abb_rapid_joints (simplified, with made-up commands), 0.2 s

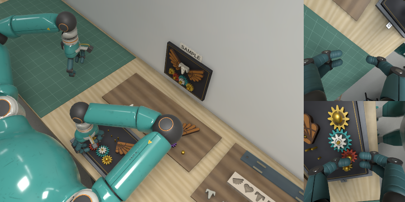R joints 135 35 -79 130 101 -81 -46, 279 30 32, 2 0 -100, -98 18 -2, 18, tips 0 -17 126, 12 18 131, -12 18 131. L joints 131 95 -72 115 -65 103 -92, 431 294 169, 0 0 -100, -82 -57 0, 52, tips 0 35 132, 12 -34 133, -12 -34 133. Torso joints 317. Base. Camera 11 -517 1074, 46 41 -79, 71 -71 4
T_ROB_R: MoveAbsJ [135.4,34.6,-79.3,129.5,101.4,-80.9,-45.9], v10, fine, tool0;
T_ROB_R: g_MoveTo 17.6;
T_ROB_R: Set_thumb [0.0,-16.7,125.8];
T_ROB_R: Set_index [11.5,17.8,130.6];
T_ROB_R: Set_middle [-11.5,18.2,130.8];
T_ROB_L: MoveAbsJ [131.2,95.3,-71.6,115.2,-64.7,103.1,-92.0], v10, fine, tool0;
T_ROB_L: g_MoveTo 51.8;
T_ROB_L: Set_thumb [0.0,34.8,132.1];
T_ROB_L: Set_index [11.5,-34.2,133.1];
T_ROB_L: Set_middle [-11.5,-34.2,132.9];
Set_torso [317.2];
Set_base [0.0,0.0,0.0];

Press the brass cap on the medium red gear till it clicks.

T_ROB_R: MoveAbsJ [134.5,34.2,-80.0,129.2,101.1,-80.3,-46.4], v20, fine, tool0;
T_ROB_R: g_MoveTo 41.2;
T_ROB_R: Set_thumb [0.0,-36.7,136.8];
T_ROB_R: Set_index [11.5,27.3,130.6];
T_ROB_R: Set_middle [-11.5,27.2,130.8];
T_ROB_L: MoveAbsJ [131.3,95.3,-71.6,115.0,-64.7,103.2,-92.1], v10, fine, tool0;
T_ROB_L: g_MoveTo 51.6;
T_ROB_L: Set_thumb [0.0,34.9,132.1];
T_ROB_L: Set_index [11.5,-33.2,132.6];
T_ROB_L: Set_middle [-11.5,-34.1,133.0];
Set_base [0.1,0.0,0.0];
